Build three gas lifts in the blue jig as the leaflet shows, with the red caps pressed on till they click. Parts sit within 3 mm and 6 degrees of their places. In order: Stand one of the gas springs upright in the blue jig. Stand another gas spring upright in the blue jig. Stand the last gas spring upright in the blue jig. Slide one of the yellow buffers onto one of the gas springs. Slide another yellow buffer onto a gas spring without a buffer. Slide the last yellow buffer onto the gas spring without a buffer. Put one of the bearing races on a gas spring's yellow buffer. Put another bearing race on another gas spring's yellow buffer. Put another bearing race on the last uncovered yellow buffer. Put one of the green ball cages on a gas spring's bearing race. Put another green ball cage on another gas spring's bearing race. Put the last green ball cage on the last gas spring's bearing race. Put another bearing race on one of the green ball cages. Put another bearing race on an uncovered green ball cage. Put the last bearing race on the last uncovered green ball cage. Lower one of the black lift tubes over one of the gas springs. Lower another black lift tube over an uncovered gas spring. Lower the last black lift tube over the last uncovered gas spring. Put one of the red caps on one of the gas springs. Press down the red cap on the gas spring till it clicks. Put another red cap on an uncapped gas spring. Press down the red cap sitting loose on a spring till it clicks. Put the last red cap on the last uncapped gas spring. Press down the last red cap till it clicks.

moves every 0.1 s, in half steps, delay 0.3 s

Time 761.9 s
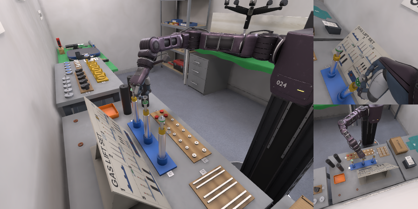C533 R485583386513599492440501420010t515523591i515553591m505537556r492535550l482534545e541543454

R502512498t500501500i500499500
R502504498t500499500i500501500
Rt500496501i500503500
Rt499494500i499506500
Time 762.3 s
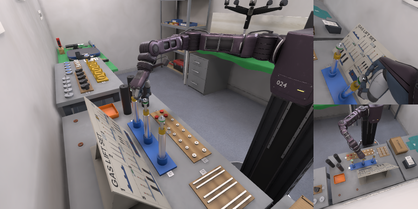C533 R485587386514599492440502420010t514523591i515553592m505537556r492535550l482534545e541544454

Rt499493500i499508500m500499503r500500502l500500501
Rm500499504l500500502
Rt500498499m500500505
Ri500502500m500500504r500500502
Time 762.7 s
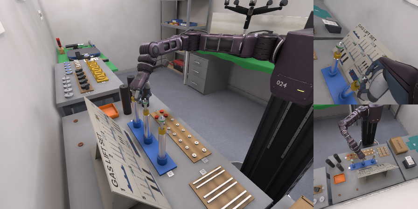C533 R485587386513599492440502420016t514519591i514557592m505537556r492535550l482534545e541544454

R502486500l500500501
R502464498r500500502l500500501
R516442507t500502500i500498500r500499502l500499502
R537432519502504502500t500505500i500495499m500500498r500499500l501499500
